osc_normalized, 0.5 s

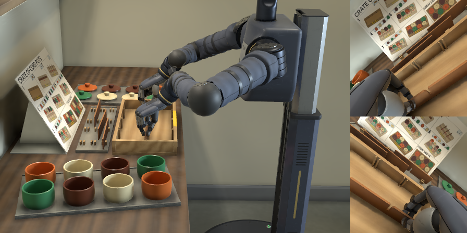R 467 -122 50, 4 2 -100, 100 2 4, 0, tips 15 40 124, 23 54 125, 7 54 125, -10 43 56, -22 42 50. L 461 165 57, 5 3 -100, -100 -2 -5, 0, tips 15 -42 124, 16 -55 125, 7 -45 62, -10 -42 56, -22 -41 51. Base. Camera 374 1788 762, -1 -93 -37, -100 0 2

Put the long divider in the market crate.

[-0.002, -0.003, -0.004, 0.000, 0.000, 0.000, 0.83, -0.009, -0.115, 0.033, 0.010, 0.071, 0.017, 0.005, 0.081, 0.027, 0.000, 0.000, 0.000, 0.000, 0.000, 0.000, 0.000, 0.000, -0.002, 0.000, 0.000, 0.000, 1.00, -0.007, 0.110, 0.037, -0.017, -0.120, 0.039, 0.000, 0.000, 0.000, 0.000, 0.000, 0.000, 0.000, 0.000, 0.000, 0.000, 0.000, 0.000]
